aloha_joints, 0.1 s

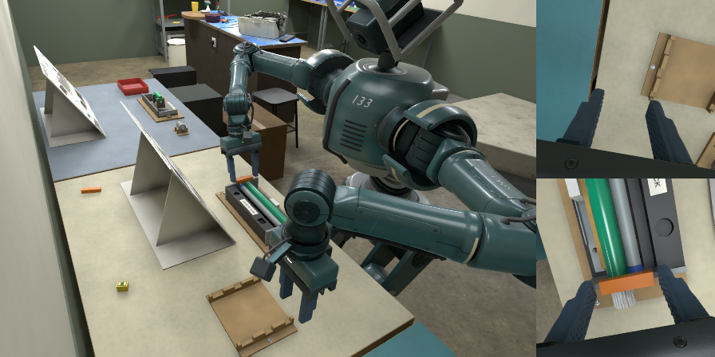R joints 94 65 -107 135 -90 68 147, 307 -185 76, -4 23 -97, 98 18 0, 63. L joints 105 75 -99 112 -84 93 -133, 400 358 168, 0 -1 -100, 18 -98 1, 44. Torso joints 355. Base. Camera 614 715 657, -33 -78 -53, -93 36 5
[1.839, 1.305, -1.730, 1.951, -1.466, 1.631, -2.318, 0.40, 1.644, 1.142, -1.862, 2.353, -1.576, 1.186, 2.571, 0.58, 0.355, 0.000, 0.000, 0.000]

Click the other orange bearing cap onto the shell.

[1.839, 1.306, -1.730, 1.951, -1.466, 1.631, -2.318, 0.40, 1.654, 1.139, -1.854, 2.354, -1.562, 1.196, 2.575, 0.62, 0.355, 0.000, 0.000, 0.000]
